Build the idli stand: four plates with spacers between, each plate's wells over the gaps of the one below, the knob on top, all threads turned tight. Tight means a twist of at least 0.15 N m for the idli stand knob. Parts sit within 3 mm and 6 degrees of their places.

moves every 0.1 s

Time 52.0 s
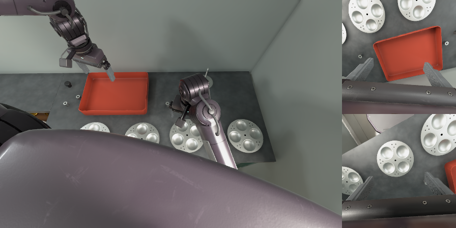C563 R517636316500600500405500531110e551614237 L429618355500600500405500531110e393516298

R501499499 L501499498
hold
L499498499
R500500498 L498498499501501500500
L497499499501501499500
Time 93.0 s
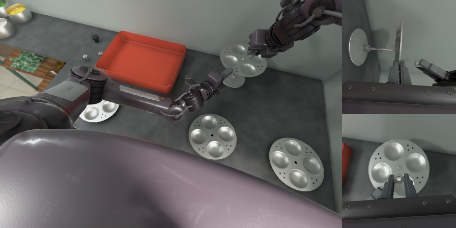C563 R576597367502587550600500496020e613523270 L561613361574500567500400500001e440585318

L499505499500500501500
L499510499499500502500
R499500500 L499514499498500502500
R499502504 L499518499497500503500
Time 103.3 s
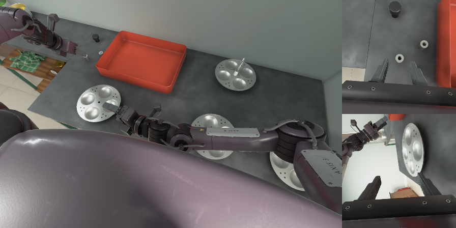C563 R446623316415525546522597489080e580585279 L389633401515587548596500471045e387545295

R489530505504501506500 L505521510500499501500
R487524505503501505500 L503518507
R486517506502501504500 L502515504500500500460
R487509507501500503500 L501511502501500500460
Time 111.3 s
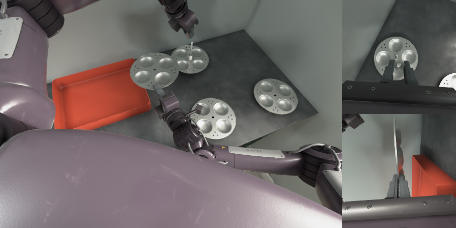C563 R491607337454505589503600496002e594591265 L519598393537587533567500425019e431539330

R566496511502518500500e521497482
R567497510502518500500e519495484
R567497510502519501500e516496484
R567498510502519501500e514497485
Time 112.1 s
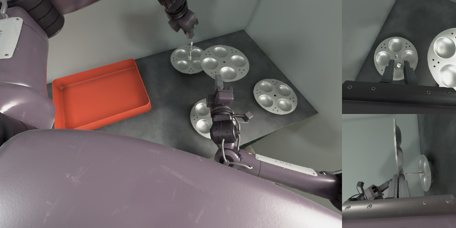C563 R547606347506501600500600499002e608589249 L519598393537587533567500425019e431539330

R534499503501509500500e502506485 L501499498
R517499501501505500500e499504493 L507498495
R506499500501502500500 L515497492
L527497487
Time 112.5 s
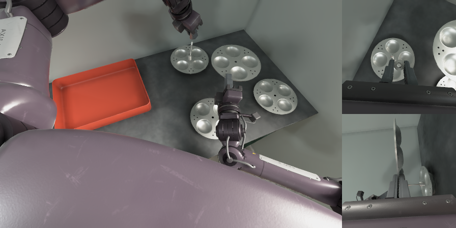C563 R554606348513500599500600500002e609591245 L524597391537587533567500425019e433539331

L536498482
L534498483
L525498487
R499499499501500499500 L513499492500500499500
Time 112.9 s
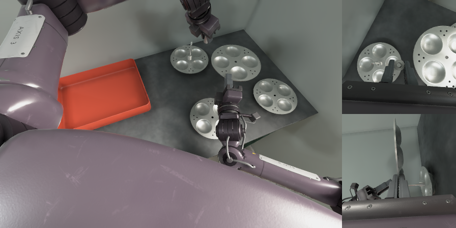C563 R554606348513500599500600500002e608591245 L537597385537587533566501425019e442538332

L503499497
hold
R499498499
hold
hold
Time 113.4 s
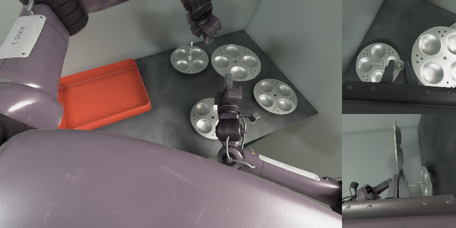C563 R554606348513500599500600500002e609591245 L537597385537587533567500425019e443538332

hold
R499498499
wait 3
B501504500
B502516501
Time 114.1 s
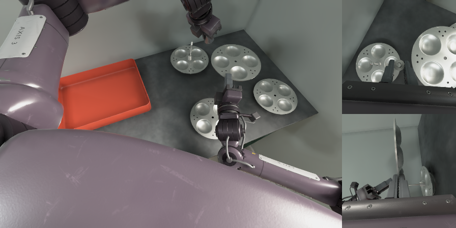C563 R554606348513500599500600500002e608591245 L537597385537587533567500425019e443538333

B503531502
B504541503
B505542503
B504533502
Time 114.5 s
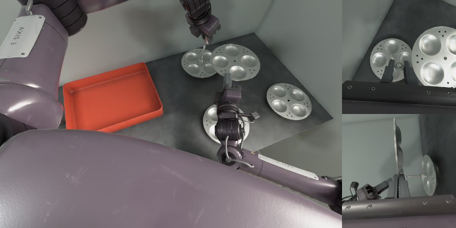C563 R553606348513500599501600500002e609591245 L537597385538587533567500425019e443539332

B502517501
hold
hold
hold
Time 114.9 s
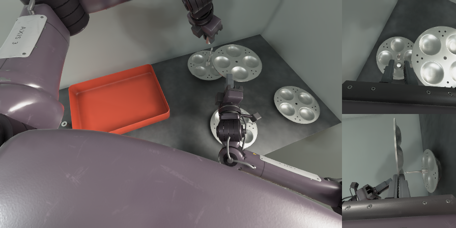C563 R554606347513500599500600500002e609591245 L538597384537587533566500425019e444538333

hold
hold
hold
hold
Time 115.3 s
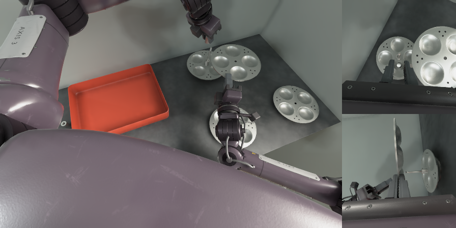C563 R554606348513500599500600500002e609591245 L537597385537587533567500425019e444538332

hold
hold
R496499504
R491499510
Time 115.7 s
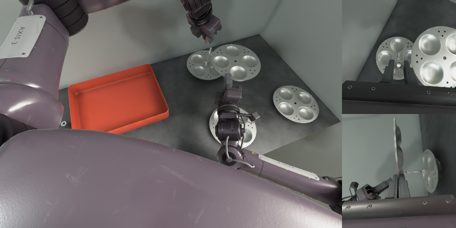C563 R553606349513500599500600500002e608592246 L537597385537587533567500425019e443538333

R484499519
R479499525500499500500
R476498530
R475499531e476504526
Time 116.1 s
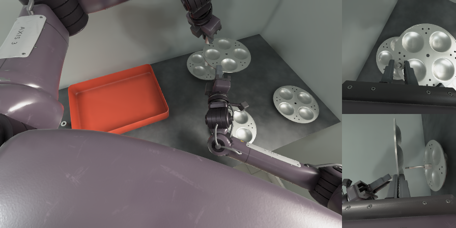C563 R545606359512500599500600500002e600595253 L537597385537587533567500425019e443538332

R475500529501499500500e476502525
R478501526
R484504519
R490505511
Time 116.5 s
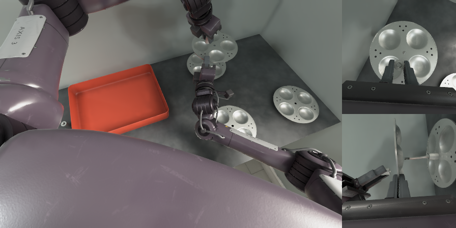C563 R535607371512500599500600500002e590596262 L537597385537587533567500425019e443538332

R495505504
R499504501
hold
hold
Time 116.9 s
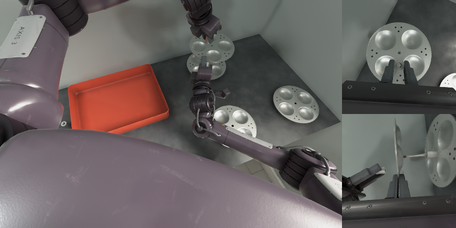C563 R534609373511500599500600500002e588597263 L537597385537587533567500425019e443538332

R500499498
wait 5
R500500499
R500502498500499499500
R500504498
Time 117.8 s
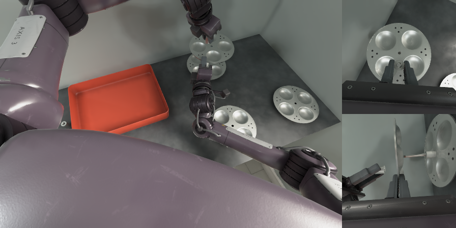C563 R534610372511500599500600500002e588597262 L537597385537587533567500425019e443538332

R500505499500500500500
R500505499
R500504498
R500502498
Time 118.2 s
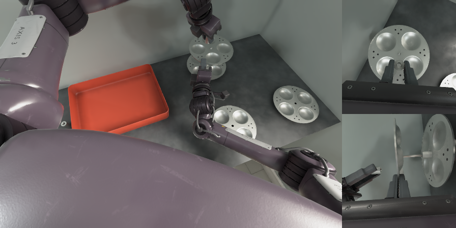C563 R534613372511500599500600500002e587597262 L537597385537587533567500425019e443538332

R500500499
hold
hold
R500501499 L500500499
R500505499500500500500 L502500500
